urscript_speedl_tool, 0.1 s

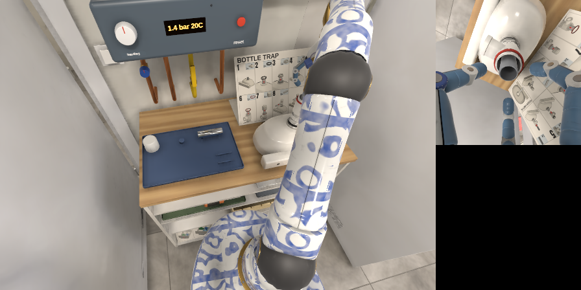R 317 425 579, 1 100 -2, -23 2 97, 65, tips 0 -41 142, 35 20 143, -35 20 143. Base. Camera 713, 0 80 61, 100 0 0

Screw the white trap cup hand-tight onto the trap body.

speedl(in_tool([0.000, 0.000, 0.000, 0.00, 0.00, 0.00]), a=5)
rq_move(112)
set_thumb([0.000, -0.095, 0.031])
set_index([0.079, 0.050, 0.030])
set_middle([-0.081, 0.045, 0.026])
set_base([0.000, 0.000, 0.00])
